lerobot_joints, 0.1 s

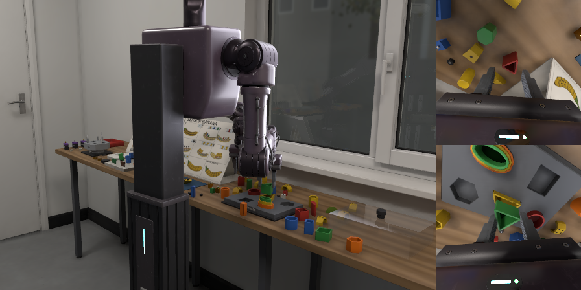R joints -6 4 -27 105 -5 -87 10, 410 -53 87, 16 7 -98, -39 92 0, 42. L joints 54 27 -70 65 -71 -38 145, 556 178 70, 15 9 -99, -50 87 0, 48. Torso joints 826. Base. Camera -961 -956 556, 75 63 -19, 65 -76 1
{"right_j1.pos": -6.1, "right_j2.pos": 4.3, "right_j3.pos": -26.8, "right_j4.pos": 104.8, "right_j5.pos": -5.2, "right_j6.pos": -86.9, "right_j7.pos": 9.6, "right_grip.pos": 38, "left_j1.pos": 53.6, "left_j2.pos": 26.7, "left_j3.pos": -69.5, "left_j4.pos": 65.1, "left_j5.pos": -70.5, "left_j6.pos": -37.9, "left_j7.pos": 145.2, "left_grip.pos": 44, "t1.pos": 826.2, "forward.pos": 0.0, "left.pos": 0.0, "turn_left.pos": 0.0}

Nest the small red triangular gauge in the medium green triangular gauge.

{"right_j1.pos": -6.3, "right_j2.pos": 4.4, "right_j3.pos": -26.7, "right_j4.pos": 104.4, "right_j5.pos": -5.2, "right_j6.pos": -86.3, "right_j7.pos": 9.6, "right_grip.pos": 29, "left_j1.pos": 53.3, "left_j2.pos": 26.8, "left_j3.pos": -69.7, "left_j4.pos": 65.0, "left_j5.pos": -70.0, "left_j6.pos": -37.9, "left_j7.pos": 144.9, "left_grip.pos": 44, "t1.pos": 826.2, "forward.pos": 0.0, "left.pos": 0.0, "turn_left.pos": 0.0}
